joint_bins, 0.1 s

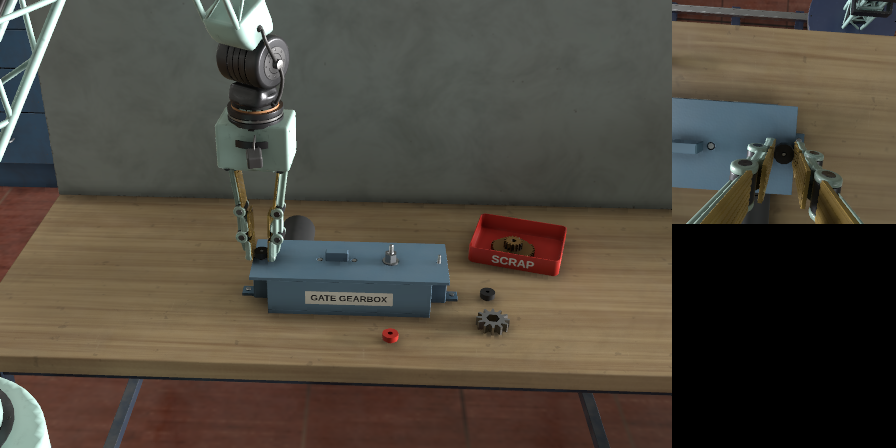R joints 33 32 123 0 25 -29, 550 -342 101, 0 0 -100, 7 100 0, 25. Torso joints 150. Base. Camera -731 -521 884, 87 3 -50, 4 -100 1

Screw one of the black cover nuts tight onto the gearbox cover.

128 128 128 128 128 128 21 128 128 128 128
